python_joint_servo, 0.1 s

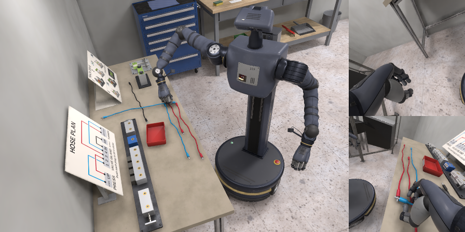R joints 61 110 -95 107 142 -49 -67, 282 -455 867, -19 25 -95, 80 60 0, 11, tips 17 28 107, 18 66 108, 6 44 74, -10 40 67, -21 39 60. L joints -51 5 27 120 44 -41 -32, 201 363 659, 0 0 -100, -100 0 0, 15, tips 15 -32 124, 21 -62 125, 4 -62 126, -12 -63 122, -28 -65 109. Torso joints 672. Base. Camera 1255 518 1936, -53 -53 -66, -61 78 -13
right.servo_j([1.070, 1.924, -1.653, 1.866, 2.473, -0.850, -1.168])
right.gripper.move(0.011)
right.move_thumb(0.017, 0.028, 0.107)
right.move_index(0.018, 0.066, 0.108)
right.move_middle(0.006, 0.044, 0.074)
right.move_ring(-0.010, 0.040, 0.067)
right.move_little(-0.021, 0.039, 0.060)
left.servo_j([-0.897, 0.094, 0.474, 2.097, 0.773, -0.718, -0.553])
left.gripper.move(0.015)
left.move_thumb(0.015, -0.032, 0.124)
left.move_index(0.021, -0.062, 0.125)
left.move_middle(0.004, -0.062, 0.126)
left.move_ring(-0.012, -0.063, 0.122)
left.move_little(-0.028, -0.065, 0.109)
torso.move(0.672)
base.move(0.000, 0.000, 0.000)

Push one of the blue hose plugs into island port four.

right.servo_j([1.070, 1.903, -1.684, 1.857, 2.481, -0.819, -1.193])
right.gripper.move(0.012)
right.move_middle(0.007, 0.044, 0.074)
left.servo_j([-0.897, 0.095, 0.474, 2.097, 0.774, -0.717, -0.554])
left.move_thumb(0.015, -0.031, 0.125)
left.move_ring(-0.013, -0.063, 0.122)
base.move(0.000, 0.000, -0.001)
